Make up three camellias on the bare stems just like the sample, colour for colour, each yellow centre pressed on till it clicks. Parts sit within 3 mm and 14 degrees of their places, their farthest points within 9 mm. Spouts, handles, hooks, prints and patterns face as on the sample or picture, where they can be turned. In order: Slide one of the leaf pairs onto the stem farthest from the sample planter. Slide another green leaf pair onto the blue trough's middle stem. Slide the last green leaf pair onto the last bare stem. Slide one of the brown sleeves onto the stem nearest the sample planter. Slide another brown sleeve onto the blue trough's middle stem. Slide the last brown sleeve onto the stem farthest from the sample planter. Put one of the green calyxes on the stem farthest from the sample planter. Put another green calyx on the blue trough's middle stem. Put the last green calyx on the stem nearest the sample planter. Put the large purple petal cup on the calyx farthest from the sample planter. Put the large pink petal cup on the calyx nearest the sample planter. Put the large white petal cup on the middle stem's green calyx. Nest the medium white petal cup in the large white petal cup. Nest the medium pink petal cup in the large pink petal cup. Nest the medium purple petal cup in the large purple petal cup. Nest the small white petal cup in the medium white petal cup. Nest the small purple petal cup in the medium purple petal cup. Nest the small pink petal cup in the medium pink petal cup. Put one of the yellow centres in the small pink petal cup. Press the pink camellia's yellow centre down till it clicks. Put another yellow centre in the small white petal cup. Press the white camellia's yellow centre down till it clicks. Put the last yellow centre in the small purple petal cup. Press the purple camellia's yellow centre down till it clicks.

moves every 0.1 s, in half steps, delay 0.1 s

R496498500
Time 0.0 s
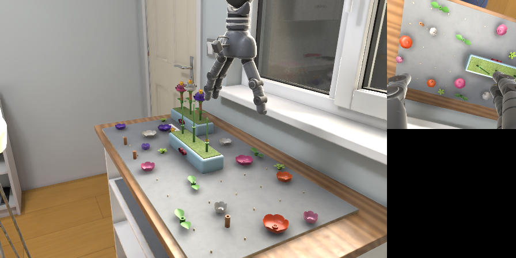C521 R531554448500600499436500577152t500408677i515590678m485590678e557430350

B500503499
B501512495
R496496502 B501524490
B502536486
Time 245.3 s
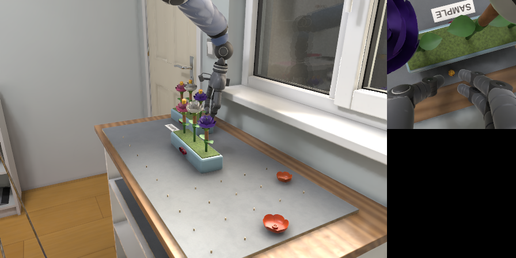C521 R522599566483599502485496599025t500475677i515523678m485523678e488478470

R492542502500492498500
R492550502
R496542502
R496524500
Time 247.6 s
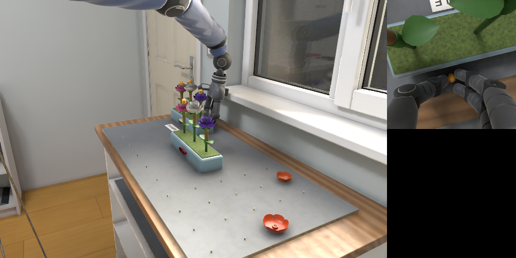C521 R521610566484599501482496598008t500483677i515514679m485514678e485486473

Rm500495500
Rm500495500
Rt500504499i500498500m500499500
Rt500507498i500496499m500498499
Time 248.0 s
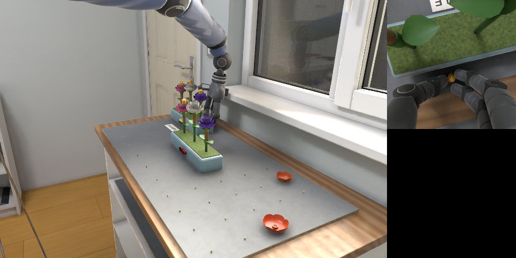C521 R521610566484599501482496598007t500482677i515515678m485508678e485486473

R496488498e492496512
R496472498i500494498m500498499
R498444498500494500500i500493498
R496418496500484500500
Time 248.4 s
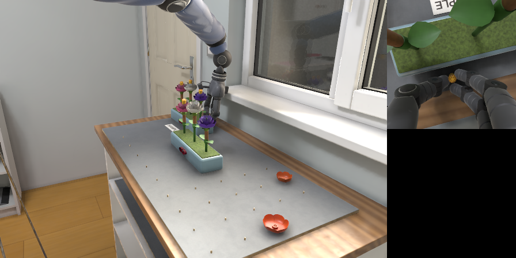C521 R521606566484599501482496598004t500485676i515515678m485507677e486483472

R496398492500478500500
R492390486500476500500
R492386482498474500500e500420496
R490388476498474502500e494418498
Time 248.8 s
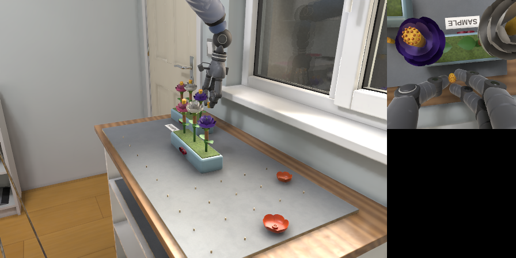C521 R521585564485599499466495594003t500485676i515515679m485507677e490468468

R490390472498474502500
R490392464498474500500
R486394458498474500500
R486396454498476502500
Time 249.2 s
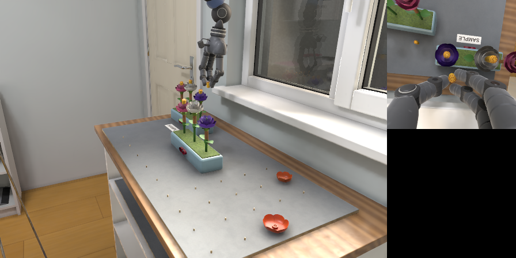C521 R519561558486599496448496586003t500485676i515515679m485507677e492448462

R484398450498474502500e492410468
R482402444498474502500e486400464
R480404438498474502500e488406456
R480410432498474502500e492420448
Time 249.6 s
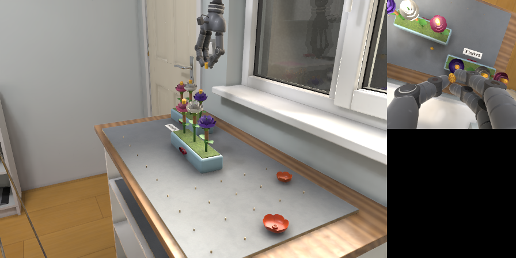C521 R516538545487599493431496573003t500485676i515515679m485507677e492422448

R480418426498474500500e496430442
R480424418498474500500e498434434
R476434410498474502500e500438426
R474448404498476502500e502446420
